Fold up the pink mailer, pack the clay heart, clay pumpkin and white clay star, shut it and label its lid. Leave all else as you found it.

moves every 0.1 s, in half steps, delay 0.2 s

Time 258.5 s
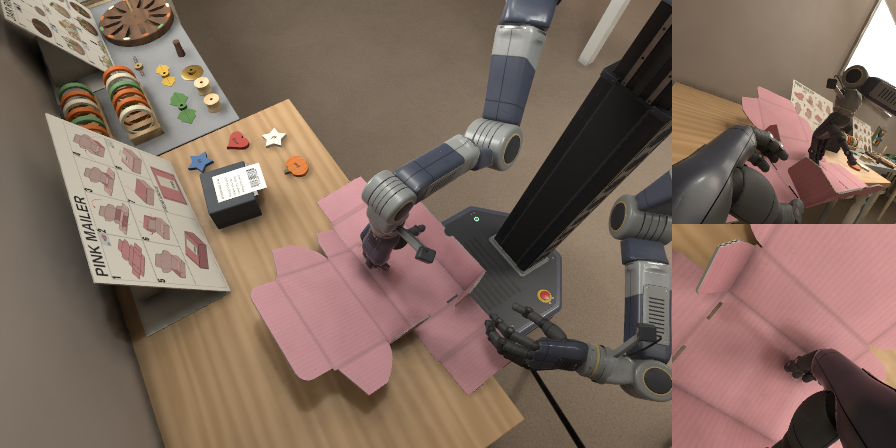C561 R525695343552576539436565459096t515488623i521606624m504606625r487607621l472604602e569660384 L574691305446531578583534544051t515481624i521418625m504412625r488418622l472421610e641678349

L509494495467502515500t500491499i500506500m500501500r500501499
Rm500517497 L511496493469502516500t499500500i500503500m500502500r500502500
L511500493469502516500t500495499i500503499m500503499
Ri500511495 L509502495469502516500t500505500i500499500m500505500
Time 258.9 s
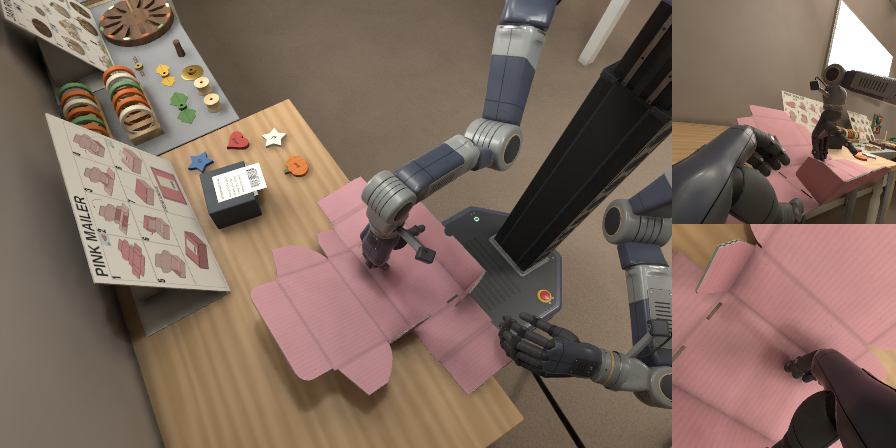C561 R525695343552576539436565459096t515488623i521605624m504605625r487607621l472604602e569660384 L577690303443543570579553532040t515478624i521425625m504420625r488423622l472422609e638678348

L507504495467500515500
L507506495467500515500t500504501
Rm501517497 L507506495469502516500
L504508495469502516500
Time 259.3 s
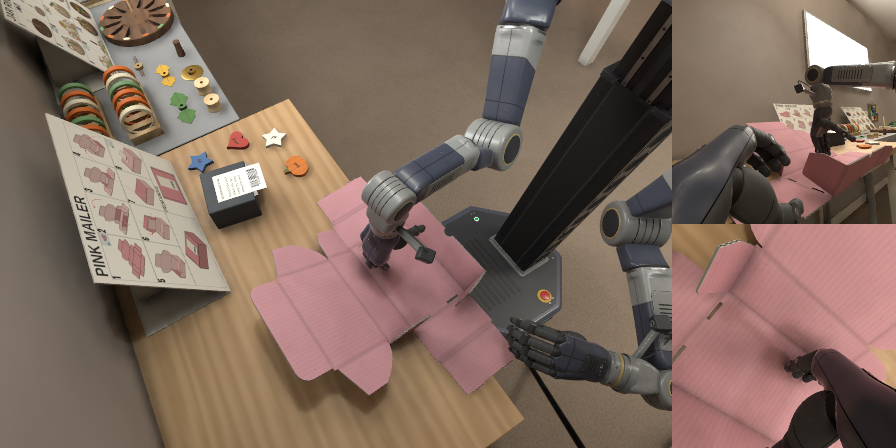C561 R525694343552576539436565459096t515488623i521606624m504606625r487607621l472604602e569660384 L579690301437552558571568516041t515481624i521425625m504425625r488424622l472422609e637678347

L503510497467502515500
L503512497467502515500
L501516498469502516500
L500534497472500516500
